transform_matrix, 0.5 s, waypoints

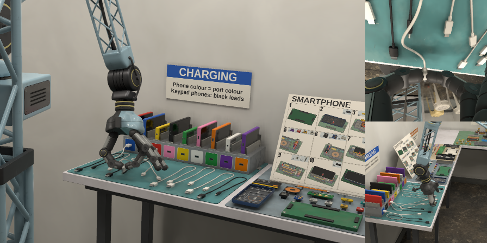R 525 -217 39, -30 -10 -95, -10 -99 13, 3, tips 0 -16 158, 30 116 164, 0 10 158, -30 113 166. Camera -938 -542 495, 97 10 -20, 12 -99 5
matrix: 0.950 -0.096 -0.297 0.525 -0.130 -0.987 -0.097 -0.217 -0.284 0.131 -0.950 0.039; gripper: 0.003; thumb: 0.000 -0.016 0.158; index: 0.030 0.116 0.164; middle: 0.000 0.010 0.158; ring: -0.030 0.113 0.166

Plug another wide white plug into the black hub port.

matrix: 0.689 -0.655 -0.309 0.514 -0.645 -0.749 0.151 -0.211 -0.330 0.095 -0.939 0.030; gripper: 0.000; thumb: 0.000 -0.010 0.154; middle: 0.000 0.002 0.154
